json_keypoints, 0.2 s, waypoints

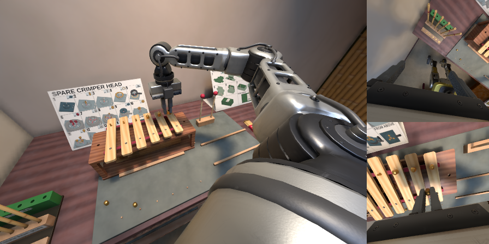R 441 -317 230, 0 0 -100, -38 -93 0, 13. L 371 291 454, 0 0 -100, 0 -100 0, 110. Base. Head -46 40. Camera 99 -61 521, 53 -55 -64, -72 -70 0
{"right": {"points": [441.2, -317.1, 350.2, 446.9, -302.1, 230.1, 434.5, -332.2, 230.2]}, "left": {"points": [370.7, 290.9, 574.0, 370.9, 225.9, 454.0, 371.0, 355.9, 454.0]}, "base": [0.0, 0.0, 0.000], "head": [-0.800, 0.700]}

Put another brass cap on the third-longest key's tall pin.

{"right": {"points": [480.5, -281.1, 348.2, 484.5, -271.7, 228.2, 477.0, -290.3, 228.1]}, "left": {"points": [370.7, 291.0, 573.9, 370.9, 226.0, 454.0, 371.0, 356.0, 453.9]}, "base": [-0.2, -0.1, 0.000], "head": [-0.798, 0.700]}
